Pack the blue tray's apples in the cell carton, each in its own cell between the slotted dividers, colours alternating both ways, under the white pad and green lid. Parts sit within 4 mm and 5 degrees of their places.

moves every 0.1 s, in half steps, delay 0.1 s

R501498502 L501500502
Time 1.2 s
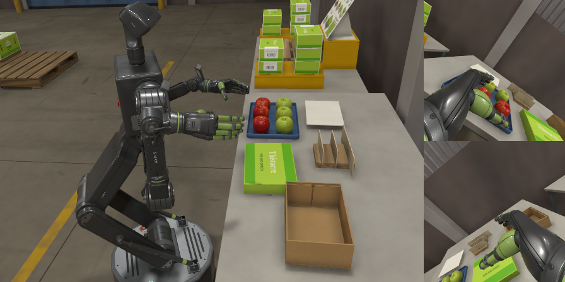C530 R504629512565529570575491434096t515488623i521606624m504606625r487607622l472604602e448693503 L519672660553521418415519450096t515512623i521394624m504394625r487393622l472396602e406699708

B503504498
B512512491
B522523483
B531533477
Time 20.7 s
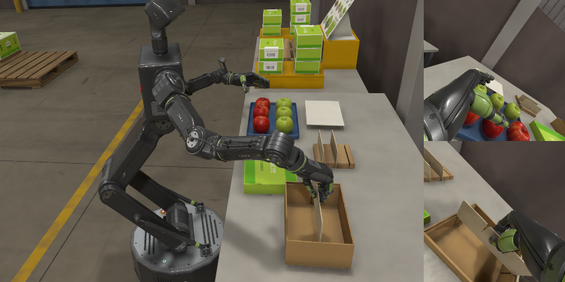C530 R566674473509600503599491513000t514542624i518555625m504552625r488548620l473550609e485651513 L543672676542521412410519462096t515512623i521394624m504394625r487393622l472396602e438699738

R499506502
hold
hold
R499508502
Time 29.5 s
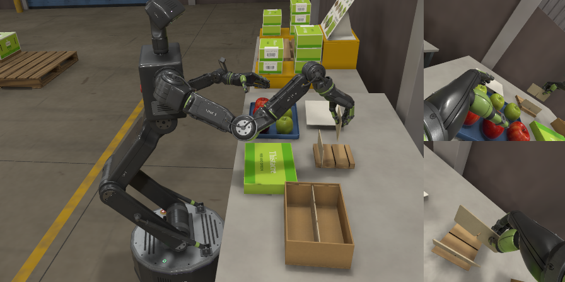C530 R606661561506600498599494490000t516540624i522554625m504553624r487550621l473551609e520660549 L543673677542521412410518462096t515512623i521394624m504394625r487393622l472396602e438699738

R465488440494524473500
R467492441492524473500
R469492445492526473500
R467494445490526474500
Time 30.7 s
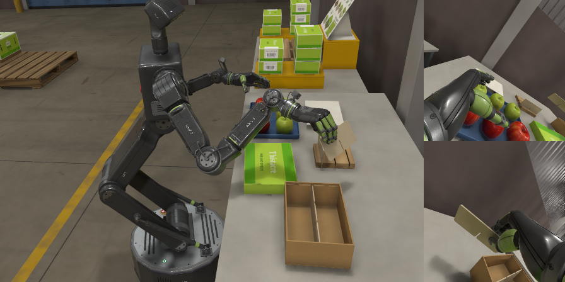C530 R586656520549577459560436452000t516540624i522554625m504553624r487550621l473551609e489678528 L543672677542521412410518462096t515512623i521394624m504394625r487393622l472396602e438699738

R460500418501536502500e493494492
R464500421509536508500e504486493
R468500428516532510500
R469500434521530513500
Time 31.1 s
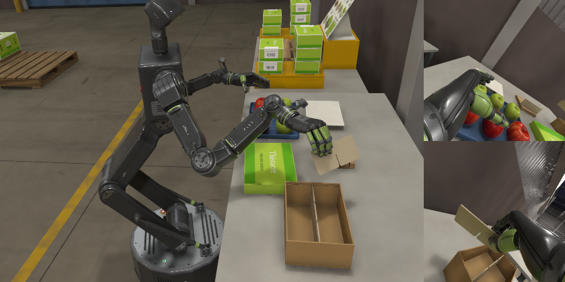C530 R578656501536577448545437437000t516540624i522554625m505552624r488550622l473551609e487677526 L543672677542521412410519462096t515512623i521394624m504394625r487393622l472396602e438699738

R471502438523526514500
R473500439524524511500
R474502441526526509500
R474502441526526509500
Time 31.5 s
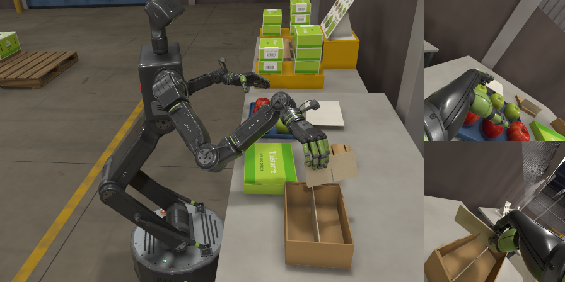C530 R571658486518588457535453419000t516540624i522554625m505552624r488550621l473551609e491672525 L543672677542521412410518462096t515512623i521394624m504394625r487393622l472396602e438699738

R474504441526524509500
R472504442525524507500
R471504440526524505500
R473504439526526503500
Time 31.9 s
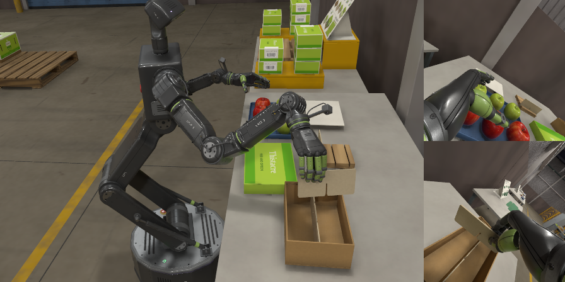C530 R565660473505596474520473406000t516540624i522554625m505552624r488550621l473551609e497665524 L543672676542521412410518462096t515512623i521394624m504394625r487393622l472396602e438699738

R475506445524524503500
R484504467515514502500
hold
hold
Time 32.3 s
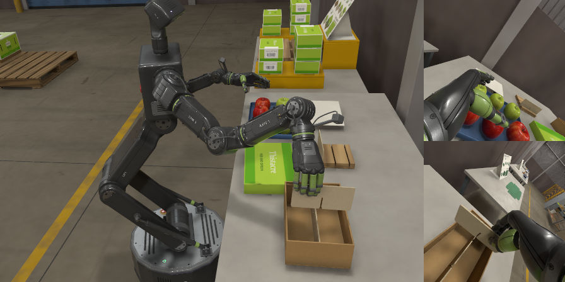C530 R559662462500600491504491401000t516540624i522554625m505552624r488550621l473551609e501655524 L543672676542521412410519462096t515512623i521394624m504394625r487393622l472396602e438699738

hold
hold
hold
hold
hold
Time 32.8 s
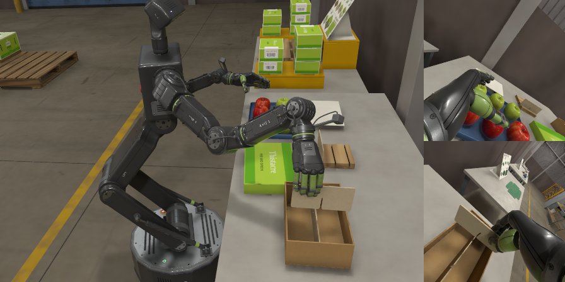C530 R559662462501600490504490401000t516540624i522554625m505552624r488550621l473551609e501655524 L543672676542521412410518462096t515512623i521394624m504394625r487393622l472396602e438699738

hold
R494512495502504499500
R490526488506506500500
R493524492
R496512499
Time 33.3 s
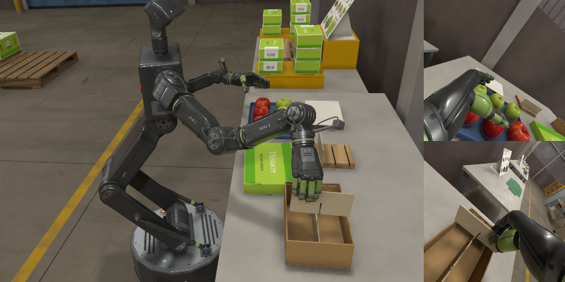C530 R559665460500600493502493400000t516540624i522554625m505552624r488550621l473551609e501656524 L543672677542521412410518462096t515512623i521394624m504394625r487393622l472396602e438699738

R497504503
R499500502
Rt500513495m500498499r500497498
hold
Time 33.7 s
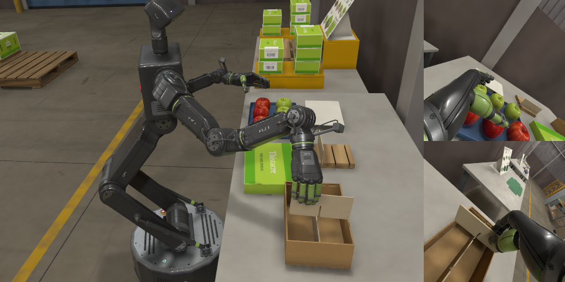C530 R559667460500600493502493400000t516540624i522554625m505552624r488550621l473551609e500657524 L543672677542521412410519462096t515512623i521394624m504394625r487393622l472396602e438699738

hold
R490508503498500494500
R485518505497500489500
R486518502
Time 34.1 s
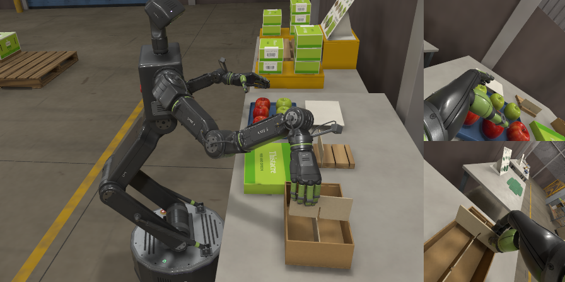C530 R558669460503600492502492400000t516540624i522554625m504552624r487549621l473551609e499658523 L543673677542521412410518462096t515512623i521394624m504394625r487393622l472396602e438699738

R492514502
R499514502e488506495
R499514502e489508497
R496512501
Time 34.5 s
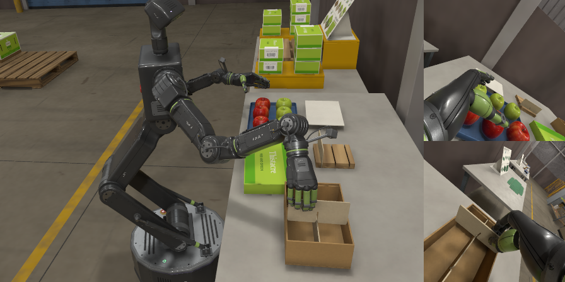C530 R557673460505600492502491400000t516540624i522554625m504552624r487549621l473551609e495663522 L543673677542521412410518462096t515512623i521394624m504394625r487393622l472396602e438699738

R499510502
R498506501499500498500
R498502501
R499500502
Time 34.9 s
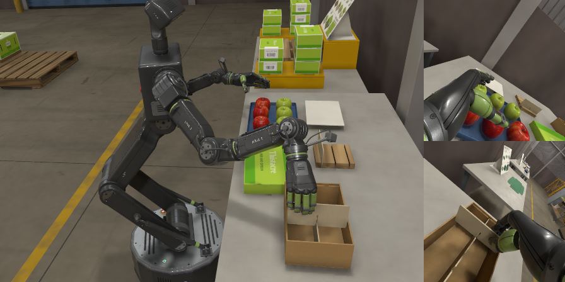C530 R557675460506599492502491400000t516540624i522554625m504552624r487549621l473551609e494665523 L543672676542521412410519462096t515512623i521394624m504394625r487393622l472396602e438699738

hold
hold
hold
R498508501500498500500
R498520501502498499500
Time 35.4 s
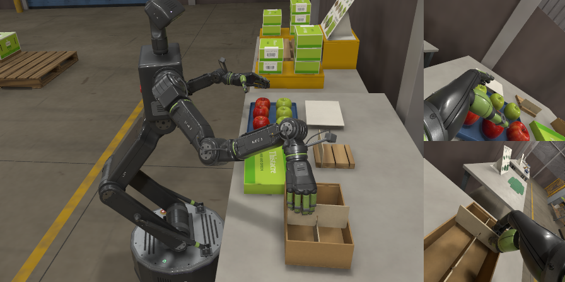C530 R557676460506599491502491400000t516540624i522554625m504552624r487549621l473551609e494665523 L543672676542521412410519462096t515512623i521394624m504394625r487393622l472396602e438699738

R499530502
R499536502
R499538502
R496536501
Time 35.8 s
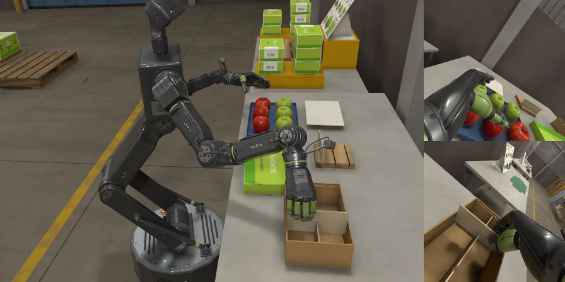C530 R557683460506600493503492400000t516540624i522554625m504552624r487549621l473551609e492668523 L543672676542521412410519462096t515512623i521394624m504394625r487393622l472396602e438699738

R496530501
R496524501
R499514502
R499504502
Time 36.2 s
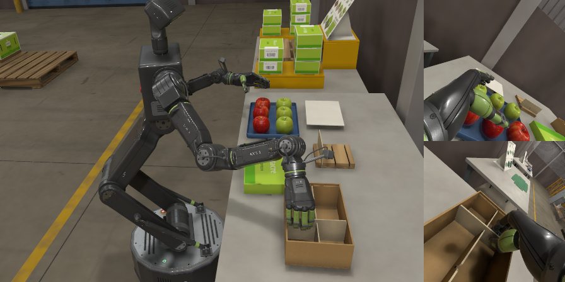C530 R557690460506600493503492400000t516540624i522554625m504552624r487549621l473551609e491672524 L543672676542521412410519462096t515512623i521394624m504394625r487393622l472396602e438699738

hold
hold
Rt500510497i499492497
R498498501t500503499i500497499m500499500r500499500
R498500501t500499500i500501500m500501500r500501500l500501500
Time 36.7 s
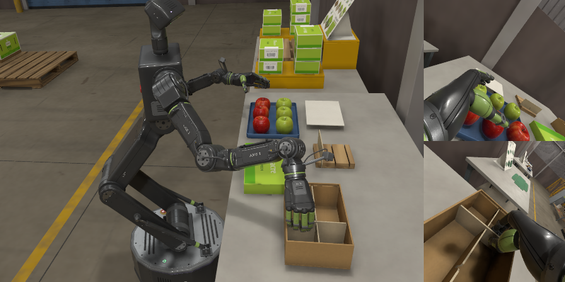C530 R557691460506600492503492400000t516540624i522554625m504552624r487549621l473551609e491672525 L543672676542521412410519462096t515512623i521394624m504394625r487393622l472396602e438699738

Rt500497500i500503500m500504500r500504500l500504500
R499500502t500496500i500505500m500506500l499506500
R499500502t499483500i500517500m500514501r500518501l499518501
R499500502t499486500i500514500m500514501r500516500l499516501
